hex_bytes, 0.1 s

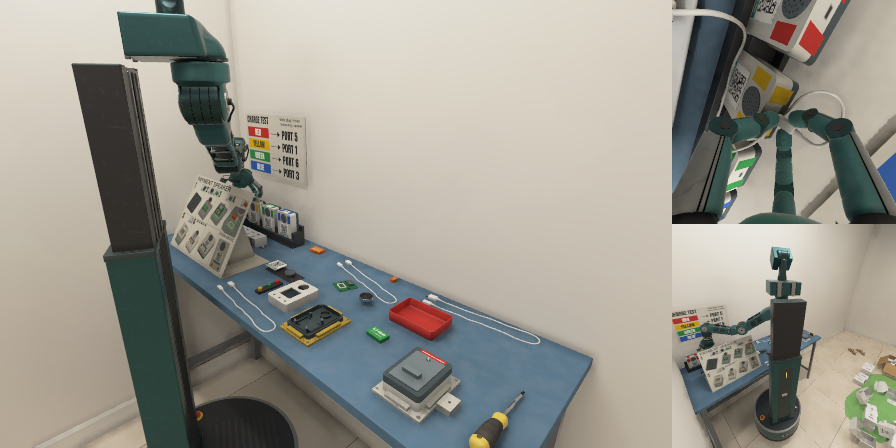R -349 428 1592, 37 78 50, 59 -61 52, 13, tips 0 -15 151, 13 7 153, -12 7 152. Base. Camera 1404, 0 33 94, 100 0 0

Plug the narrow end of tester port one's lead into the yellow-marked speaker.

8057EB7EF800800800FF0800800800800800800800800800800800800
